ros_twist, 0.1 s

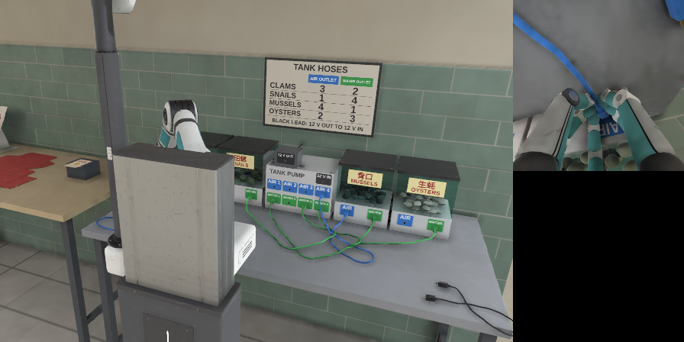R 666 447 41, 46 0 -89, 86 28 44, 11, tips 0 -14 145, 9 -8 144, 13 4 144, -12 3 143, -6 -7 142. Base. Camera -838 -469 751, 88 32 -34, 35 -94 2

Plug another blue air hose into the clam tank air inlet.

twist: {linear: {x: -0.017, y: -0.003, z: 0.002}, angular: {x: 0.00, y: 0.00, z: 0.00}}
gripper: {position: 0.000}
thumb: {thumb_x: 0.000, thumb_y: -0.013, thumb_z: 0.010}
index: {index_x: 0.016, index_y: -0.004, index_z: 0.003}
middle: {middle_x: 0.028, middle_y: 0.002, middle_z: 0.014}
ring: {ring_x: -0.029, ring_y: 0.007, ring_z: 0.014}
little: {little_x: -0.017, little_y: -0.002, little_z: 0.005}
cmd_vel: {linear: {x: 0.000, y: 0.000}, angular: {z: 0.00}}
